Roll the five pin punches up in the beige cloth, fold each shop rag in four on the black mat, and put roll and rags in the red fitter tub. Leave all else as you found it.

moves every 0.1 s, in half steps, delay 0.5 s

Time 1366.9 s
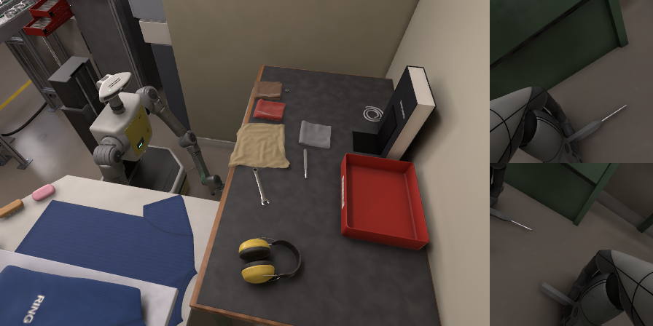C551 R432952477502600505592500460001t518537622i519561623m507547574r489544566e337859454 L470952523499600495401500512000t518461622i519438623m507453573r489455565e400848582

R500492500 L498494501
R500488500 L498488501
R500486500t500505499 L500484500
R500482500t500506498i501495498m500501499r500501499 L500482500
R500482500t500507498m500501498r500501498 L500482500t500494498i501506498m500499498r500499498
R500482500t500507497i501493497m500501497r500501497 L500482500t500493498m500500497r500499497
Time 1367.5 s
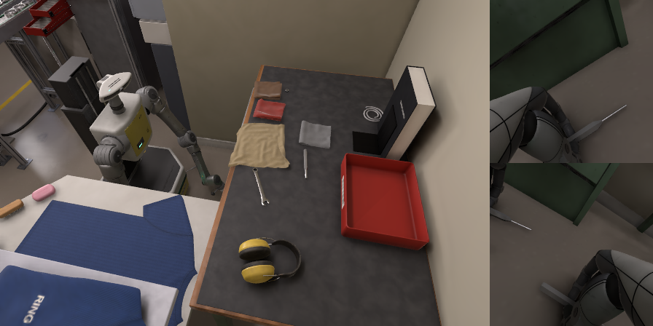C551 R432951477502600505592500460000t518538622i519561623m507547573r489545565e337859454 L470952523499600495401500512000t518461622i519438623m507453573r489455565e400848582

R500482500t500508497m500500497 L500482500t500493497i501507497m500500497
R501482502t500508497i501492497m500500497r500501498 L500482500t500492497i501507497m500500497r500499498
R501484502t500508497 L500482500t500492497i501508497m500499498r500499498
R500482500t500508497r500501499 L498484501t500492497m500499498
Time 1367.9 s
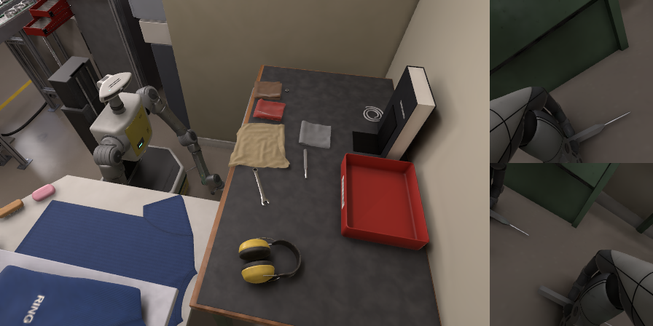C551 R432949476502600505592500460000t518539622i519561623m507548572r489545564e336859452 L470949523499600495401500512000t518461622i519438623m507453573r489455565e401848586

R500482500t500508497 L498484501t500492497
R500486500t500508497 L500486500t500492497
R500490500t500508497 L500490500t500491497
R500494500t500508497r500500499 L500492500t500491497
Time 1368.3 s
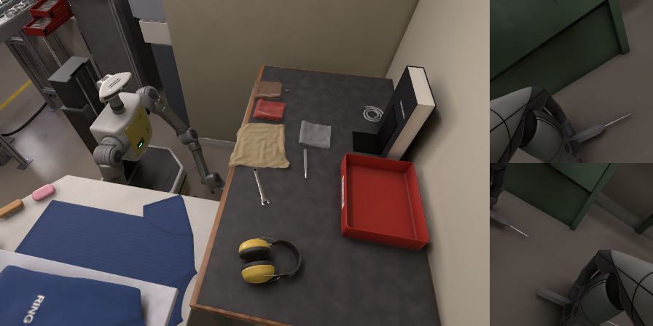C551 R432945477502600505592500460000t518539622i519561624m507548569r489546561e335859451 L470945523499600495401500512000t518461622i519439624m507452569r489454562e402847590

Rt500508497 Lt500491497
Rt500508497 Lt500492496
Rt500508497 Lt500492496
Rt499508497 L500498500t500492496
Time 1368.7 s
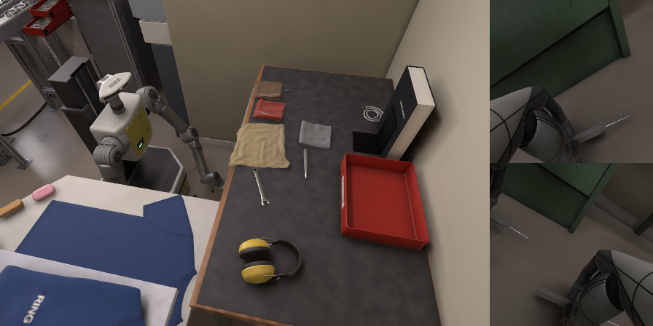C551 R432942477502600505592500460000t518539623i519561624m507548568r489547561e334858450 L470942523499600495401500512000t518461622i519439624m507452568r489453560e403847592

Rt499508497 Lt500492497
Rt499508497 Lt500491497
Rt499508497 L500498500t500491497
R500496500t499508497 Lt500491497
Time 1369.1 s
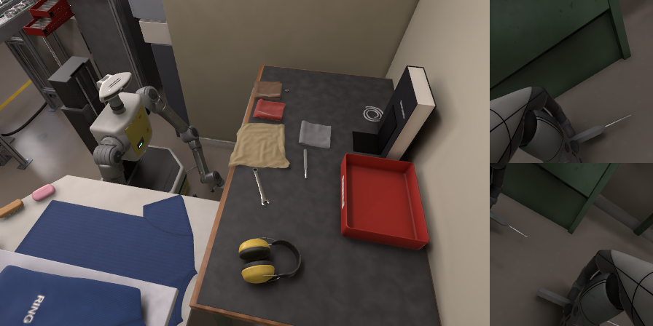C551 R432942477502600505592500460000t518539623i519561624m507548568r489547560e334858450 L470942523499600495401500512000t518461623i519439624m507452568r489453560e403847592

R500488500t499508497e502490495 L500488500t500492496e504490498
R500476500t499508497e503476497 L500474500t500492496e504476498
R500460500t499508496e502464499 L500460500t500492496e502462499
R500448500t499508496e499458498 L500448500t500492497e502458504
